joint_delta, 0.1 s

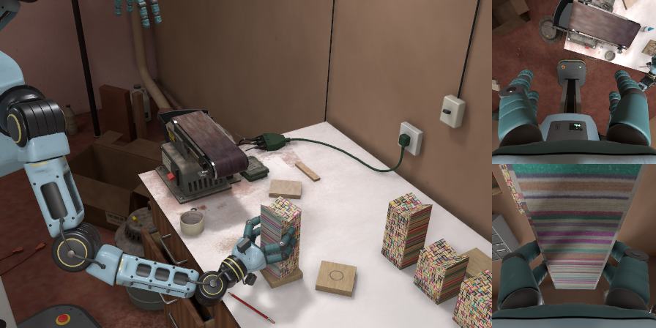R joints -10 23 40 67 -38 53 -28, 455 -579 879, 98 0 21, 0 100 0, 64, tips 19 -38 130, 19 42 132, -19 42 131, -19 -38 131. L joints 139 -15 -128 31 -25 110 -49, 475 -31 1266, 0 0 -100, 0 -100 0, 112, tips 19 66 131, 19 -66 131, -19 -66 131, -19 66 131. Torso joints 690. Camera -325 -1314 1762, 57 62 -55, 73 -68 -1

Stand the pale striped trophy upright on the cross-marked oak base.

R499500500502501499501506t500496500i500504500m500504500r500496500 L501500500501500500500500
